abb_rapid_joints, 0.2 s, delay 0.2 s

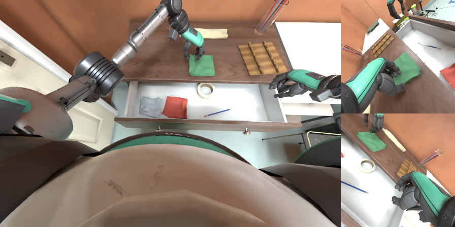R joints 5 121 -42 125 18 -1 82, 374 -393 231, 5 2 -100, 96 28 5, 22, tips 15 28 124, 21 65 125, 4 65 125, -12 66 122, -27 68 109. L joints 58 4 -44 58 68 -77 -58, 547 -51 203, 0 0 -100, 1 100 0, 28, tips 15 -26 124, 21 -68 126, 4 -68 125, -13 -69 122, -28 -70 109. Torso joints 283. Base. Head 6 66. Camera 93 6 642, 33 4 -94, 10 -100 -1
T_ROB_R: MoveAbsJ [4.8,120.8,-42.0,124.8,18.2,-1.5,82.0], vmax, fine, tool0;
T_ROB_R: g_MoveTo 22.4;
T_ROB_R: Set_thumb [15.0,27.8,124.2];
T_ROB_R: Set_index [21.0,65.2,125.0];
T_ROB_R: Set_middle [4.2,65.3,125.3];
T_ROB_R: Set_ring [-12.1,65.7,122.0];
T_ROB_R: Set_little [-27.2,67.9,109.2];
T_ROB_L: MoveAbsJ [57.7,4.3,-44.2,58.2,67.6,-77.5,-57.7], vmax, fine, tool0;
T_ROB_L: g_MoveTo 27.8;
T_ROB_L: Set_thumb [15.2,-25.5,124.2];
T_ROB_L: Set_index [21.1,-68.5,125.6];
T_ROB_L: Set_middle [4.2,-68.2,125.3];
T_ROB_L: Set_ring [-12.9,-68.7,121.9];
T_ROB_L: Set_little [-28.0,-70.3,108.9];
Set_torso [283.1];
Set_base [0.0,0.0,0.0];
Set_head [5.7,65.8];

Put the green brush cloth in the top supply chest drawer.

T_ROB_R: g_MoveTo 22.6;
T_ROB_R: Set_thumb [14.8,28.3,124.5];
T_ROB_R: Set_index [21.0,65.8,125.2];
T_ROB_R: Set_middle [4.2,66.0,125.0];
T_ROB_R: Set_ring [-12.8,65.3,121.8];
T_ROB_R: Set_little [-27.2,68.1,109.2];
T_ROB_L: MoveAbsJ [56.9,3.9,-44.5,56.5,67.3,-76.0,-59.4], vmax, fine, tool0;
T_ROB_L: g_MoveTo 28.1;
T_ROB_L: Set_thumb [15.2,-25.3,124.3];
T_ROB_L: Set_middle [4.2,-68.3,125.2];
T_ROB_L: Set_little [-27.9,-70.3,108.9];
Set_base [0.1,0.1,0.0];
